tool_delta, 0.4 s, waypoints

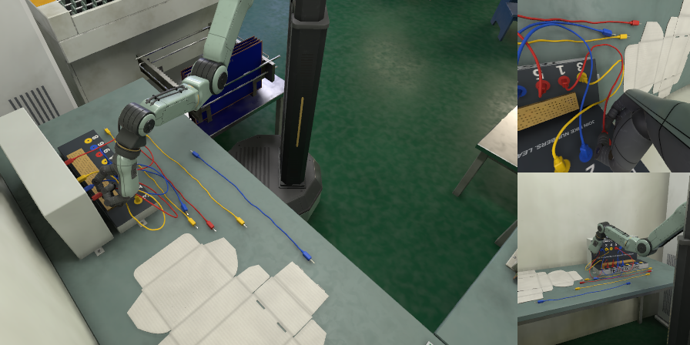R -449 849 608, -87 45 -20, 48 71 -51, 0, tips 22 42 129, 25 68 131, 8 53 84, -13 48 75. Base. Camera 1761, 0 78 63, 100 0 0

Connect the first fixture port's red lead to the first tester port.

R484500519t504529481i506471479m500500493r500501495 B500500500
